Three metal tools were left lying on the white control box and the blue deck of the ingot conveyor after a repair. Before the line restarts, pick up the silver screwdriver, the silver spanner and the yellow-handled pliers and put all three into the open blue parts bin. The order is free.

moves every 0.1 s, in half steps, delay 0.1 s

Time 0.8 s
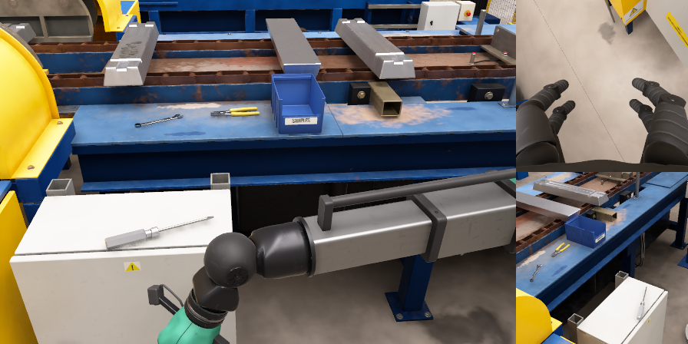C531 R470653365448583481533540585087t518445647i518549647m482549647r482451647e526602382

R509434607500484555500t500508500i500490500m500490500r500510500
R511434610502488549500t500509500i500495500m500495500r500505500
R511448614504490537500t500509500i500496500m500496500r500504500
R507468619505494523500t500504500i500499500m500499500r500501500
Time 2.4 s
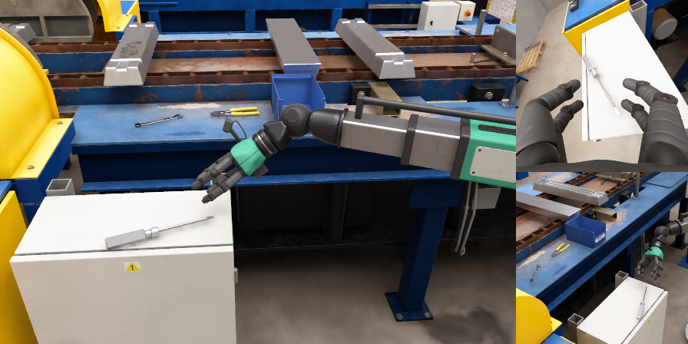C531 R475637474420557482502532595061t518461647i518538647m482538647r482462647e547602475

R507500625506500500500
R505500625508498501500
R505500625508498501500
R507500625508500501500
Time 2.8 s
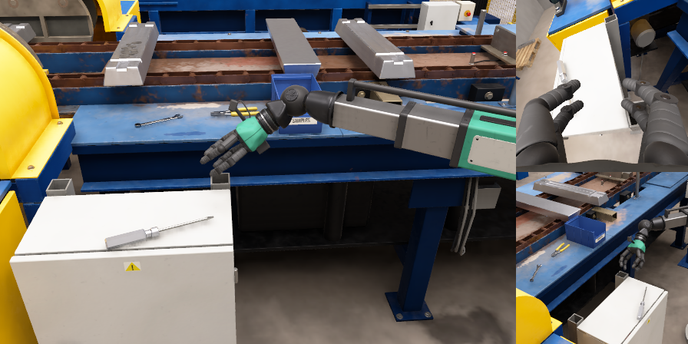C531 R476637502420557484500527596061t518461647i518538647m482538647r482462647e547602499

R507500625508500501500
R505500625506500500500
R505500625506500500500
R507500625508500501500
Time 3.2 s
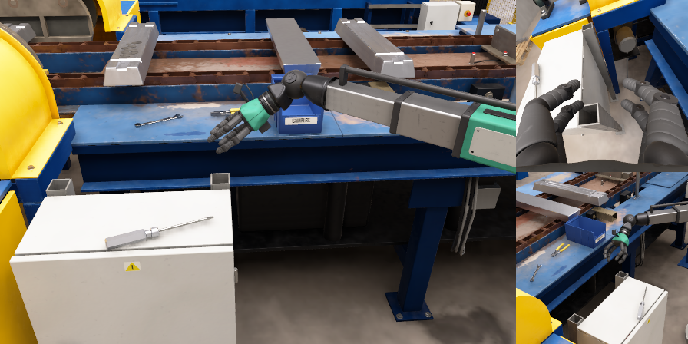C531 R478637530419557486499522598061t518461647i518538647m482538647r482462647e547602523

R507500625508500501500
R505500625508500501500
R505500625508500501500
R505500625508500501500
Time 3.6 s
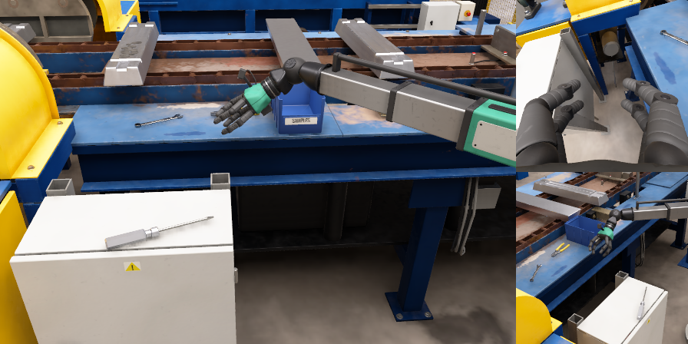C531 R479637559419557489499516599061t518461647i518538647m482538647r482462647e547602548

R505500625508500501500
R507500625506500500500
R507500625506500500500
R505500625508500501500
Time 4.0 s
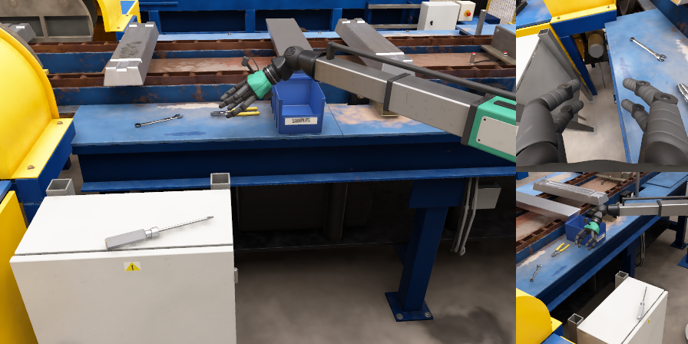C531 R480637587418557492498511599061t518461647i518538647m482538647r482462647e547602573

R505500625508500501500
R507500625508500501500
R508500623508500501500
R506500623506500500500
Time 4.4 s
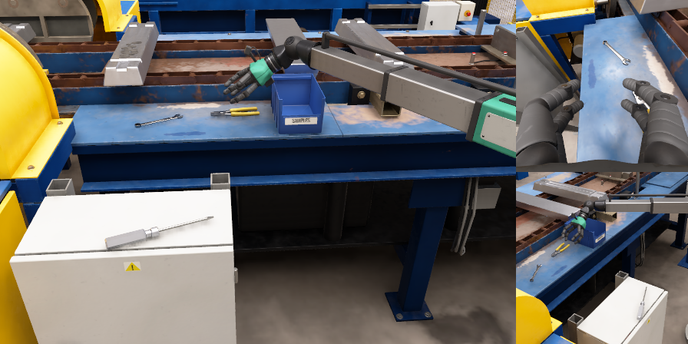C531 R482637615418557495497505600061t518461647i518538647m482538647r482462647e547602598

R502512615507498492500
R502532602507498481500
R500542574505500474500
R498540542503502473500
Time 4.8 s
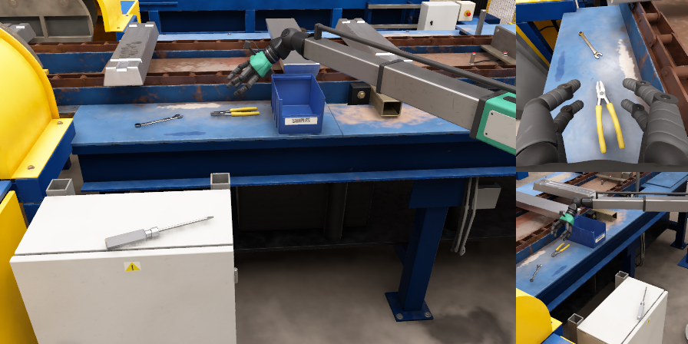C531 R482643637426567497496501600061t518461647i518538647m482538647r482462647e542602619

R499528516502500482500
R499512504501500492500
hold
hold
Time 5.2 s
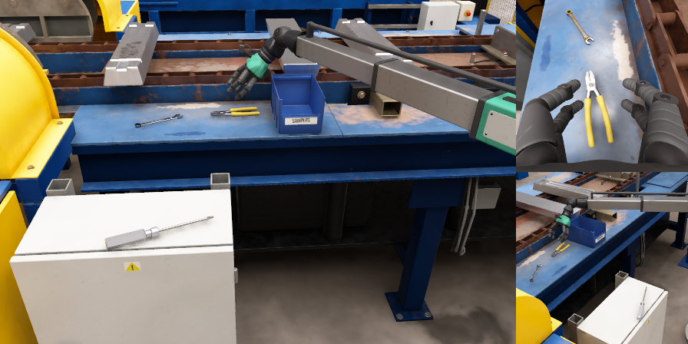C531 R482647640432573498497500600061t518461647i518538647m482538647r482462647e538602621

hold
hold
R500502500
R500512500e501512498
R500528500e499528497
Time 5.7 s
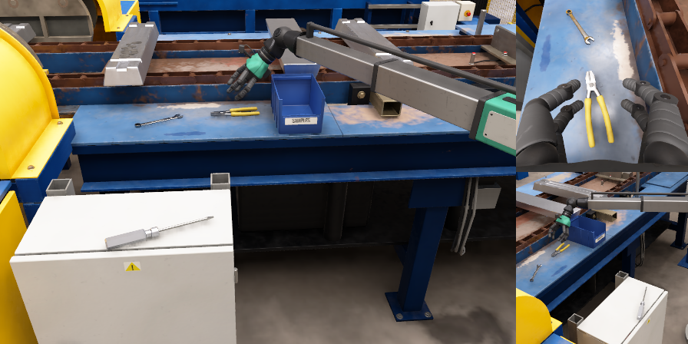C531 R482648639432573498497500600061t518461647i518538647m482538647r482462647e538603621

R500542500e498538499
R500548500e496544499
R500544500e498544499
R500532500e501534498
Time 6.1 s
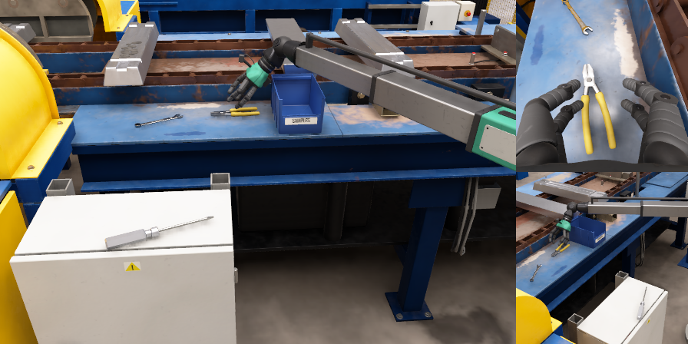C531 R482658639432573498497500600061t518461647i518538647m482538647r482462647e538613620

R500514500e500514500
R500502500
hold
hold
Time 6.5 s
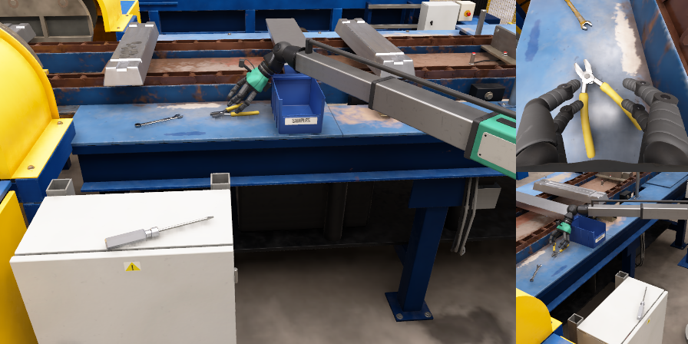C531 R482659640432573498497500600061t518461647i518538647m482539647r482461647e538615621

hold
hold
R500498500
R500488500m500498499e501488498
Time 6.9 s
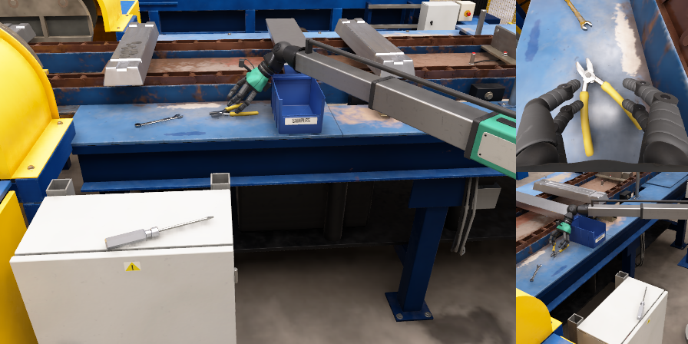C531 R482659640432573498497500600061t518461647i518538647m482540647r482461647e538614621

R500482500e501480498
R500484500m500499500e501484498
R500494500
hold
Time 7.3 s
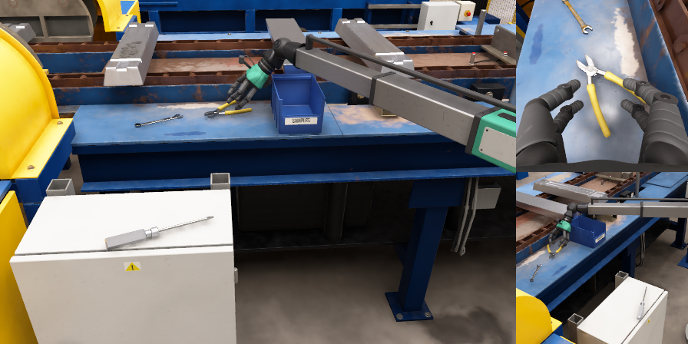C531 R482656639432573498497500600061t518461647i518538647m482538646r482461647e538611621

hold
R498500499t500492500i500509500m500509500r500492500
R494500498500502500500t500483500i500517500m500517500r500484500
R486502497501504498500t500479500i500521500m500521500r500479500
R476502496501504498500t500486500
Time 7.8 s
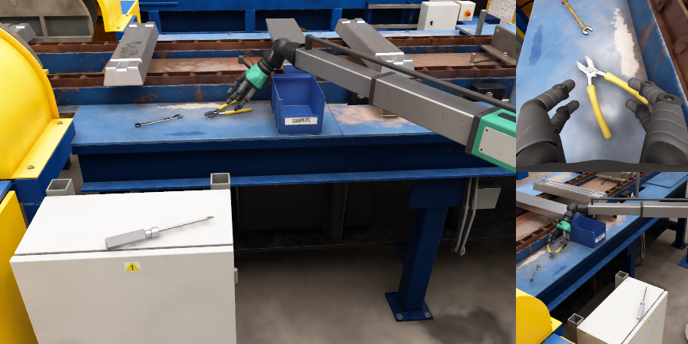C531 R480657639432573499498500600092t518446647i518553647m482553647r482447647e537611620

R468500495500506500500
R465500496500508500500
R466502495501508498500
R464502494501508498500m500501500
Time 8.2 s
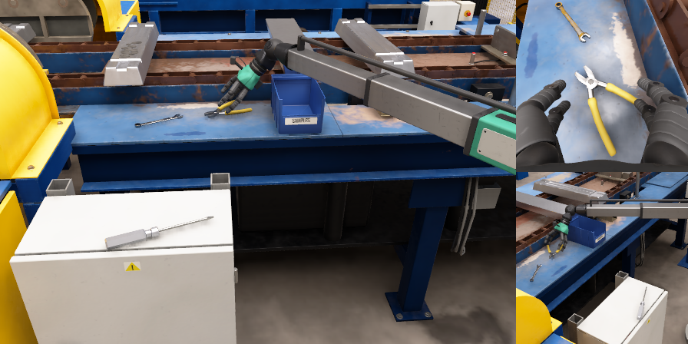C531 R473657638433574502503500600105t518439647i518561647m482560647r482439647e530611617

R464500494500508500500
R466500495500506500500
R470502496501506498500
R474502495501506498500
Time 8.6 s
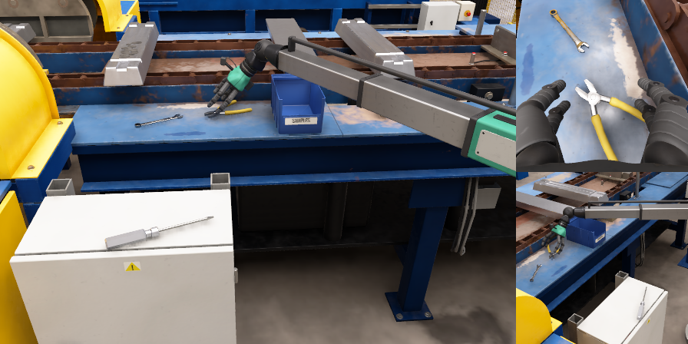C531 R465657637433574506509500600105t518439647i518561647m482561647r482439647e522611614

R482500496500504500500
R490500499
hold
R500500500
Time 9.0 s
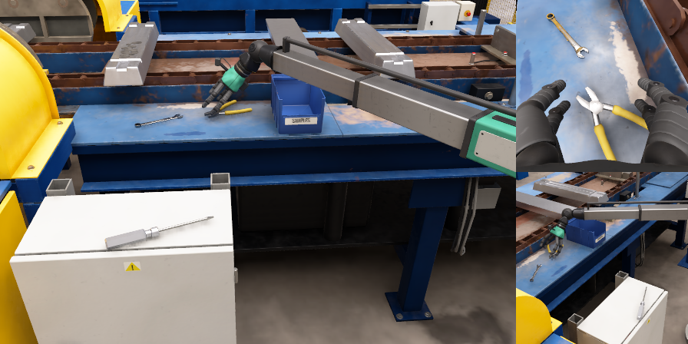C531 R463657636434574507510500599105t518439647i518561647m482561647r482439647e520611613

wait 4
R500502500
R500504500
R500504500
R500506500
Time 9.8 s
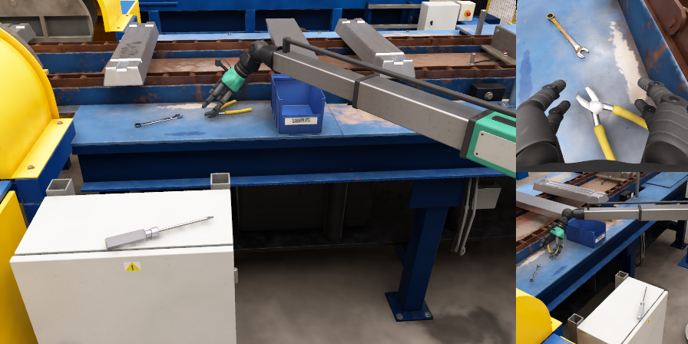C531 R463658636433574507510500599105t518439647i518561647m482561647r482439647e520612613

R500508500
R500508500
R500510500
R500510500
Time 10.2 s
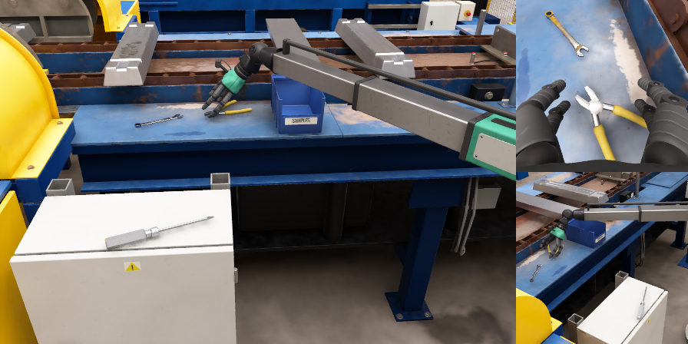C531 R463659636433574507510500599105t518439647i518561647m482561647r482439647e520614613

R500510500
R500508500
R500508500
R500510500
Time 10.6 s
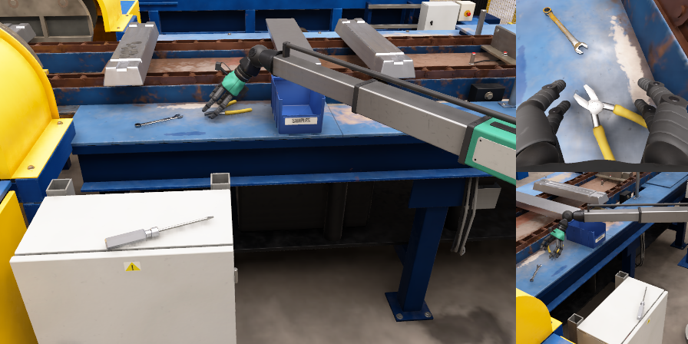C531 R463661636433574507510500599105t518439647i518561647m482561647r482439647e520616613

R500510500
R500508500
R500506500
R500508500
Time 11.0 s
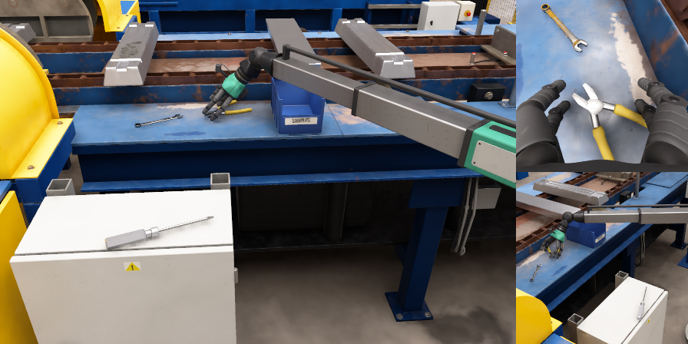C531 R463663636433574507511500599105t518439647i518561647m482561647r482439647e520618613

R499502502
Rr500499500
hold
R500502500500500500500
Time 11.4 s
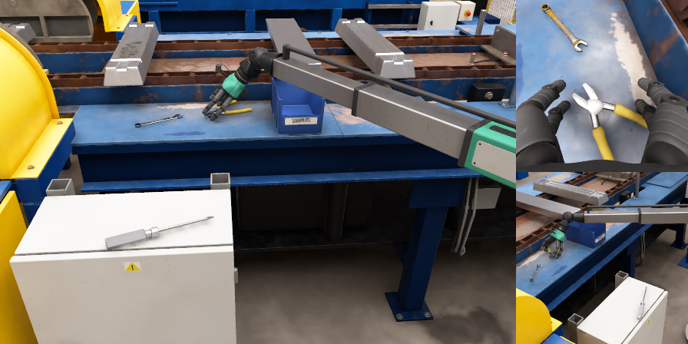C531 R463663636433574507511500599105t518439647i518561647m482561647r482439647e520618613

hold
R500500500t500508500i500493500m500492500r500508500
R500498500501500503500t500512500i500489500m500488500r500512500
R504496499501498503500i500489500m500488500r500512500
R510498497499496502500t500506500i500489500m500488500r500512500
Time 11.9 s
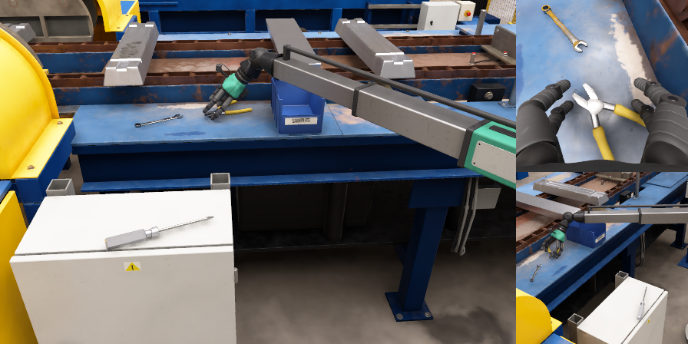C531 R463663636432573507510500599085t518450647i518551647m482551647r482449647e521618613

R513498494500494500500t500503500i500489500m500489500r500511500
R515500493500492500500t500504500i500496500m500495500r500505500
R515500493500492500500t500506500i500495500m500495500r500505500
R515500493500492500500t500497500i500499500m500498500r500502500
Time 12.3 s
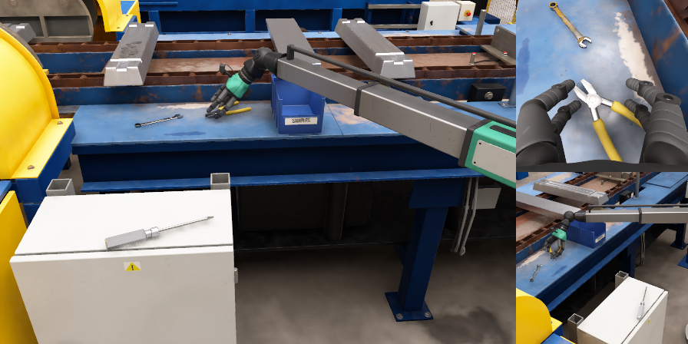C531 R466662635432573503505500600072t518455647i518543647m482544647r482458647e524618613

R517500493500492500500t500504500i500486499m500485499r500514499
R517500493500492500500t500517498i500469493m500468494r500530493
R517500493500492500500t500531494i500456484m500454485r500544484
R517500493500492500500t500499500i500511501m500508501r500490501
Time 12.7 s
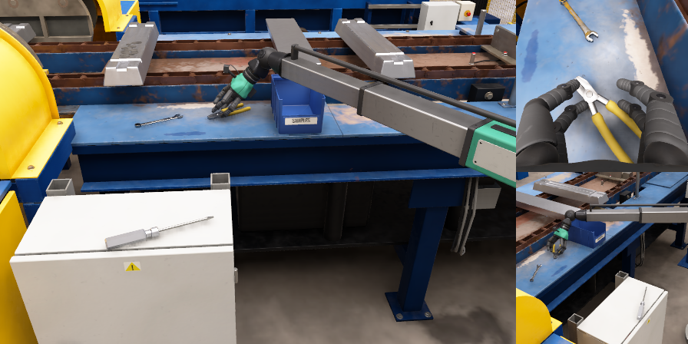C531 R470662633432573499498500600026t518472645i518514641m482529645r482472645e527618614

R519500494498492499500t500488502m500513501r500485502
R517500493498492499500m500516501r500482501
R515500494500494500500m500512500r500491500
R513500494500494500500m500502500r500499500
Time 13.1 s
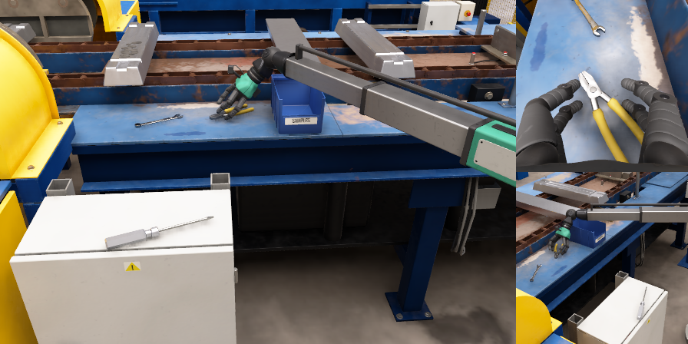C531 R474662632432573495492500600062t518460647i518539647m482543647r482457646e531618615

R510500495500494500500m500497500r500503500
R505502498m500495500
R503502499501500498500m500494500
R501502498
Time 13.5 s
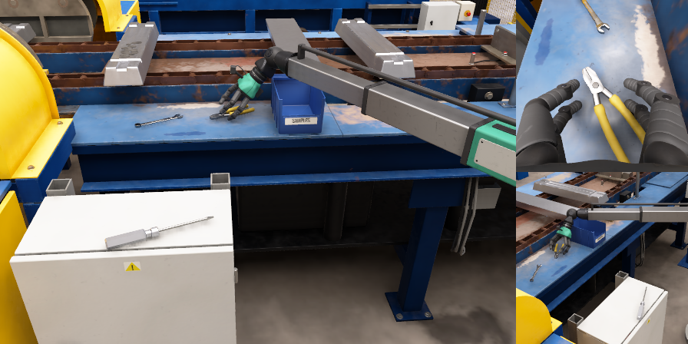C531 R475663631432573493490500599064t518460647i518540647m482543647r482459646e532618615

Rm500494500
hold
R500502500498500499500m500494500
Rm500494500
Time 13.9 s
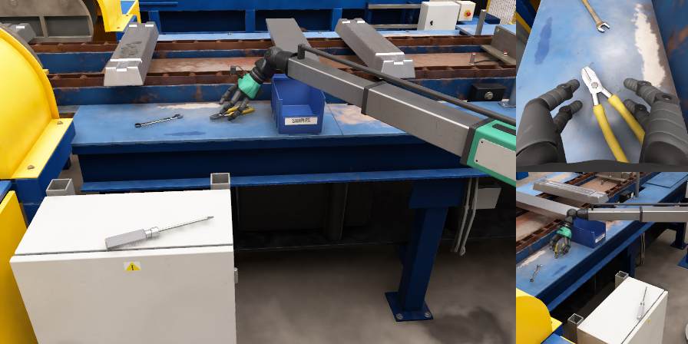C531 R475663631433574493490500599064t518460647i518540647m482542647r482460646e532618615

hold
R501500498m500493499
R502498501499498502500
R505498504499494502500
R508498507499488502500
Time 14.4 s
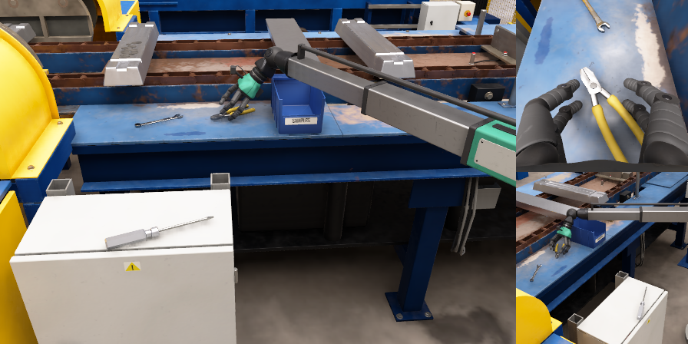C531 R476663631432573492488500599064t518460647i518540647m482538646r482460646e532618617

R511498512500486500500m500497500
R512500513498484499500m500499500
R511500512498486499500m500502501
R506502508501492498500m500504501
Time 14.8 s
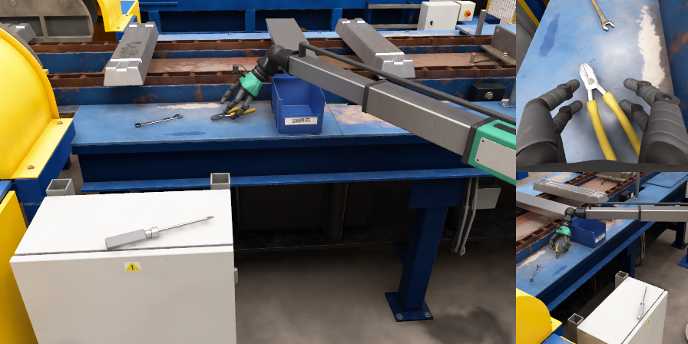C531 R478662633434573484477500597064t518460647i518540647m482535646r482460646e534618624

hold
Rm500503500
R500502500
Rm500502500
Rm500502500
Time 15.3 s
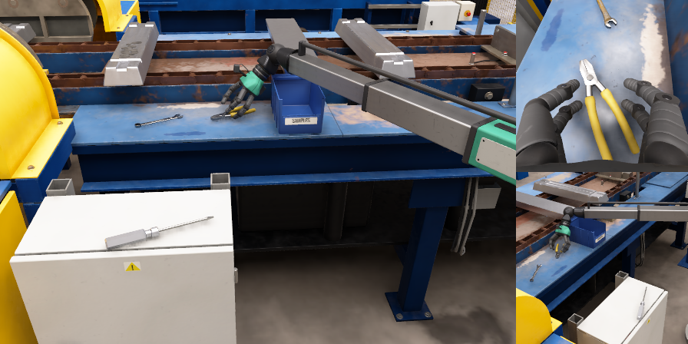C531 R478663634434574483475500597064t518460647i518540647m482539647r482460646e533618624

Rt500509500i500492500m500492500r500509500
Rt500512500i500488500m500488500r500512500
Rt500512499i500488500m500488500r500512500
Rt500503499i500494499m500494499r500506499
Rt500511496i500483494m500480494r500521494
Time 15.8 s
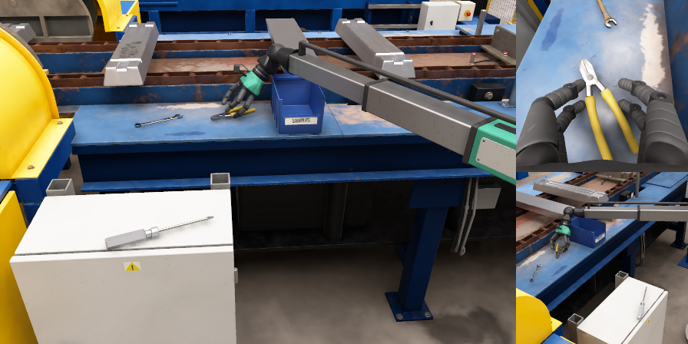C531 R479663634434574483475500597041t518472646i518529647m482533647r482466647e533617624

Rt500520492i500469487m500465486r500536486
Rt500525490i500466484m500458482r500543482
Rt500513495i500482492m500463485r500538485
Rt500483507i500524510m500496501r500506501
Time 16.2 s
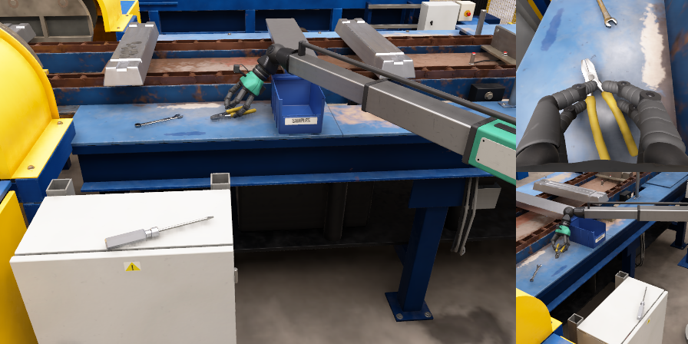C531 R478663634435574483475500597000t518491639i518502636m482530645r482468646e533618624

Ri500525511m500495502r500507501
Rm500494502r500509501
Rm500492501r500510500
Rm500491499r500511499
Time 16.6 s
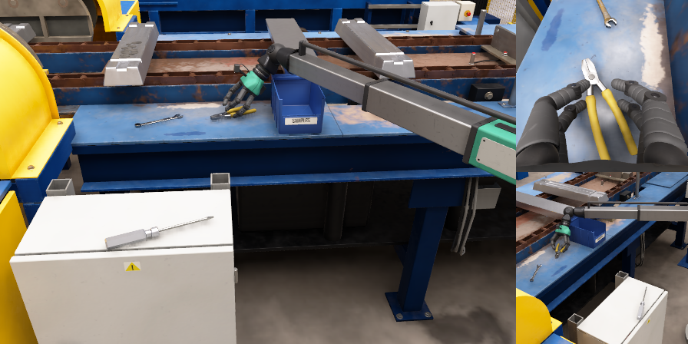C531 R479663634435574483475500597035t518474646i518525646m482532648r482468648e534617624

Rm500490498r500512498
Rm500489498r500513498
Rm500488498r500514497
Rm500486498r500515497
Rm500485497r500516497
Rr500517496
Rm500484496r500518496
Rm500483496r500519495
Rm500482496r500520495
Rm500481496r500521495
Rm500480495
Rm500479495r500522494
R497498501r500523494
R497488501m500478494r500524493e498486499
R497474501m500477494r500525493e497474501
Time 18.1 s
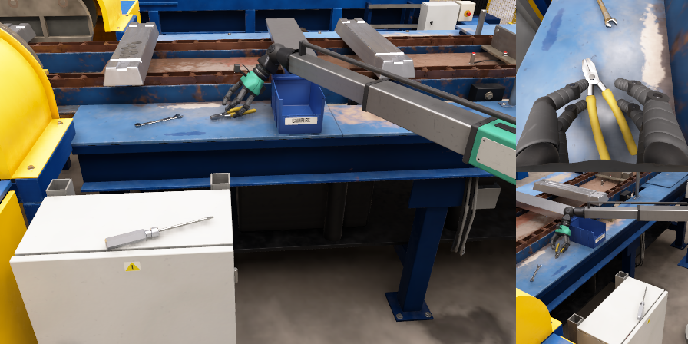C531 R479662634435574483475500597037t518474646i518526647m482531647r482469647e533616624

R500458500m500476493r500525492e500464500
R500448500r500526492e504458501
R500444500m500475493r500527492e506456502
R501446498m500474492r500528491e504458501
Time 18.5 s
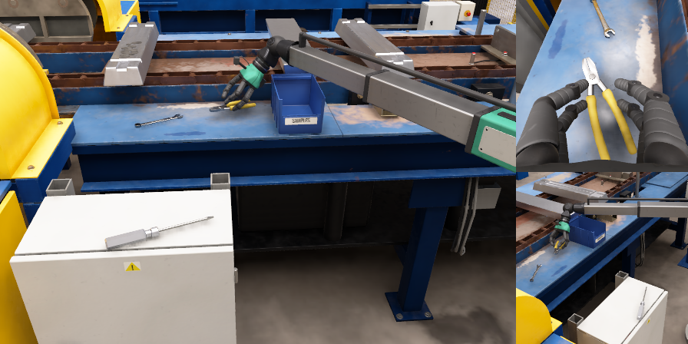C531 R478653634434573483475500597037t518474646i518526647m482531647r482469647e534607624

R501448498m500473492e502458501
R500448500m500472491r500529490e502458501
R500450500e501458503
R500452500m500471490r500530489e500458500
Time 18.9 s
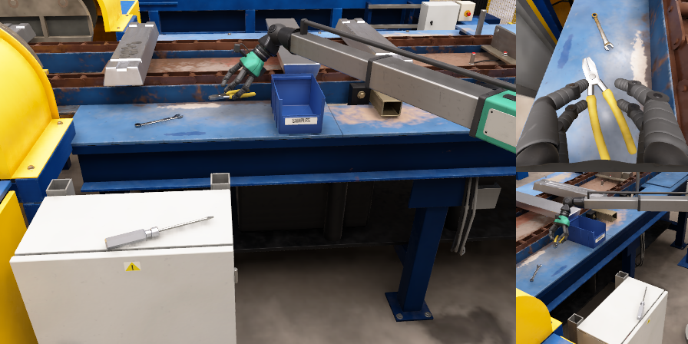C531 R478643634433572483475500597037t518474646i518526647m482531647r482469647e534597624

R500452500m500470490r500531489e500458500
R500452500e500458500
R501458498m500469489r500532488e496458499
R501472498m500468489r500533488e494466498
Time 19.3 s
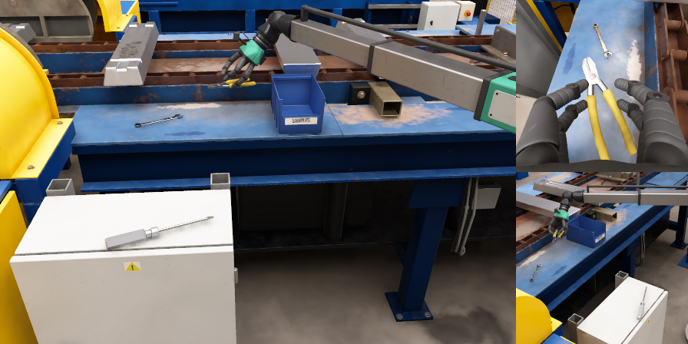C531 R478633634434573483475500597037t518474646i518526647m482531647r482469647e534587624

R500488500r500533487e497486501
Rm500467488r500534487
hold
Rm500466488r500535486
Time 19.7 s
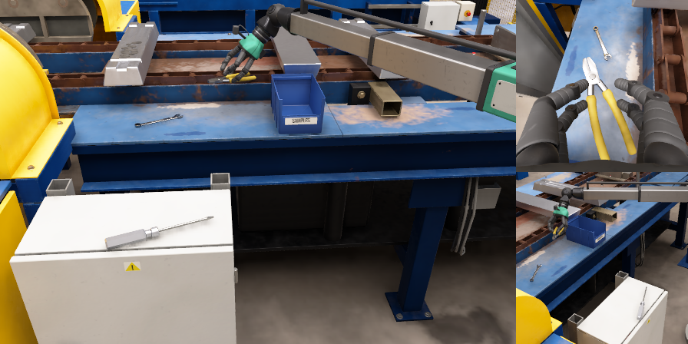C531 R478631634434574483475500597037t518474646i518526647m482531647r482470647e533585624

Rm500465487
Rr500536485
R504496499499502502500m500464486r500537485
R509490499498506506500m500463486
R518478498497514514500r500538484
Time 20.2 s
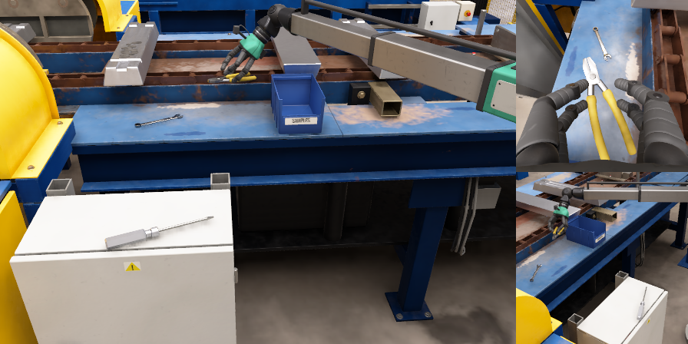C531 R479630634432572484477500597037t518474646i518526647m482531647r482470647e535585624

R527468497497522520500m500462485
R534460495498526525500
R534458493498528525500m500461484r500539484
R536462494498530523500m500460484r500539483
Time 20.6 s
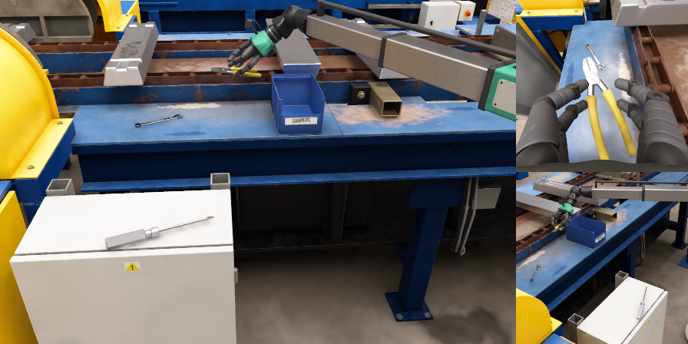C531 R485621634419559497496500600037t518474646i518526647m482530647r482470647e549585615

R537466492500532519500r500540483
R539478492502534511500m500460483
R539490490502536505500
R539496490501538503500
